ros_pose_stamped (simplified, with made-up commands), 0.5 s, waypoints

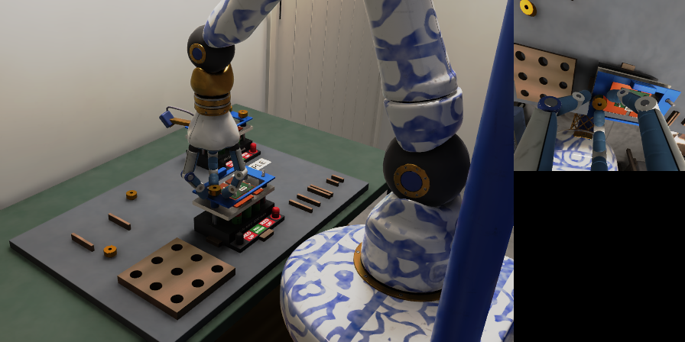R 414 31 124, 0 0 -100, -27 -96 0, 29, tips 0 -23 147, 20 10 147, -19 11 147. Base. Camera -161 666 630, 53 -70 -48, -79 -61 2
pose: {position: {x: 0.4140, y: 0.0313, z: 0.1240}, orientation: {x: 0.990, y: -0.138, z: -0.001, w: 0.001}}
gripper: {position: 0.0287}
thumb: {thumb_x: 0.0000, thumb_y: -0.0228, thumb_z: 0.1466}
index: {index_x: 0.0197, index_y: 0.0103, index_z: 0.1466}
middle: {middle_x: -0.0191, middle_y: 0.0108, middle_z: 0.1465}
base: {forward: 0.0000, left: 0.0000, turn_left: 0.000}

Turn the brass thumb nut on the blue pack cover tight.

pose: {position: {x: 0.4140, y: 0.0306, z: 0.1244}, orientation: {x: 0.918, y: 0.397, z: -0.002, w: 0.000}}
gripper: {position: 0.0307}
thumb: {thumb_x: 0.0000, thumb_y: -0.0235, thumb_z: 0.1466}
index: {index_x: 0.0206, index_y: 0.0107, index_z: 0.1466}
middle: {middle_x: -0.0200, middle_y: 0.0116, middle_z: 0.1465}
base: {forward: -0.0001, left: 0.0000, turn_left: 0.000}
